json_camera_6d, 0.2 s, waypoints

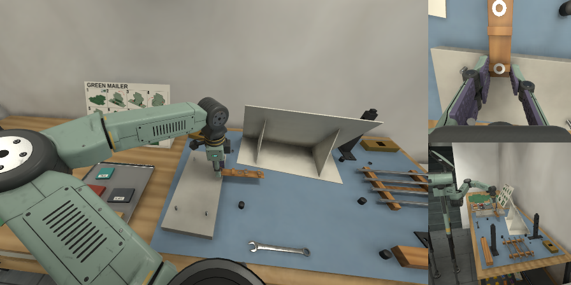R 16 98 606, 9 72 69, -9 69 -72, 29. Base. Camera 556, 0 -75 -66
{"arm": {"position": [0.016, 0.098, 0.606], "rotation": [0.992, -0.003, -0.123, -0.087, 0.691, -0.717], "gripper": 0.029}, "base": [0.000, 0.000, 0.000]}

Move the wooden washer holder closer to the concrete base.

{"arm": {"position": [0.053, 0.104, 0.606], "rotation": [0.992, -0.006, -0.127, -0.087, 0.692, -0.717], "gripper": 0.023}, "base": [0.000, 0.000, 0.000]}
